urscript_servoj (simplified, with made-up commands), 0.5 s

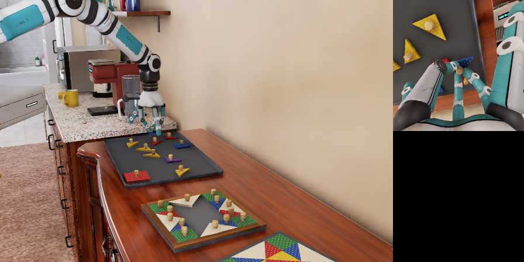R joints -63 60 68 0 51 13, 367 595 56, 0 0 -100, 65 76 0, 11, tips 0 -11 147, 109 -35 133, 9 13 147, -8 11 147, -107 -35 134. Torso joints 883. Camera 875 -911 499, -21 94 -28, 98 21 -1
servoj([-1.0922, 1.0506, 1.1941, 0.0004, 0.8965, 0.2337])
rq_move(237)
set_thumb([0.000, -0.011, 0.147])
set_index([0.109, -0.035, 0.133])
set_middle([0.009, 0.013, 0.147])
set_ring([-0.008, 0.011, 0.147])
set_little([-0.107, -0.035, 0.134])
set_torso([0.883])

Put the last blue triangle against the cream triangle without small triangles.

servoj([-0.9564, 0.8460, 1.5019, 0.0021, 0.7927, 0.0785])
rq_move(255)
set_thumb([0.000, -0.008, 0.145])
set_index([0.108, -0.035, 0.134])
set_middle([0.007, 0.010, 0.145])
set_ring([-0.006, 0.008, 0.146])
set_little([-0.104, -0.033, 0.137])
